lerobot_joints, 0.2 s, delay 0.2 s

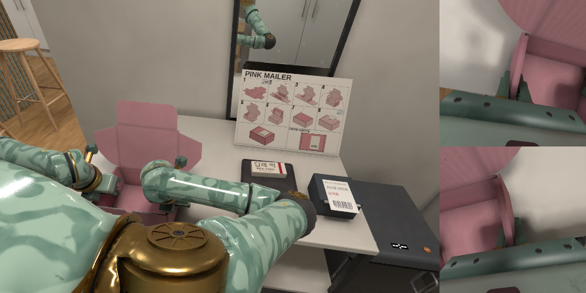R joints 68 40 -83 132 74 -117 125, 432 -130 23, 42 0 -91, 1 -100 0, 9. L joints 78 28 -92 128 78 -118 138, 430 69 35, 44 -2 -90, 1 -100 3, 13. Torso joints 226. Base. Camera 13 -288 597, 78 7 -63, 13 -99 5
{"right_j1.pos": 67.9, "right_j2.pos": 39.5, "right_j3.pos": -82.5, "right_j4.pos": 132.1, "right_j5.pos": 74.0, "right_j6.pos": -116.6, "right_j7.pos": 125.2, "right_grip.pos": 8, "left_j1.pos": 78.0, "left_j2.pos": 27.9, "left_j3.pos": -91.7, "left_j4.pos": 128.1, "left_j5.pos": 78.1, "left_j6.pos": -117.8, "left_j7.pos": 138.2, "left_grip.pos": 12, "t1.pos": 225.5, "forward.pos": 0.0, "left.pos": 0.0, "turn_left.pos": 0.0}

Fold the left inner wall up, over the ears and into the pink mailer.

{"right_j1.pos": 67.7, "right_j2.pos": 39.7, "right_j3.pos": -82.6, "right_j4.pos": 132.0, "right_j5.pos": 73.0, "right_j6.pos": -116.3, "right_j7.pos": 124.7, "right_grip.pos": 0, "left_j1.pos": 77.8, "left_j2.pos": 27.9, "left_j3.pos": -91.8, "left_j4.pos": 127.5, "left_j5.pos": 78.2, "left_j6.pos": -117.7, "left_j7.pos": 137.6, "left_grip.pos": 4, "t1.pos": 225.2, "forward.pos": 0.1, "left.pos": 0.0, "turn_left.pos": 0.0}
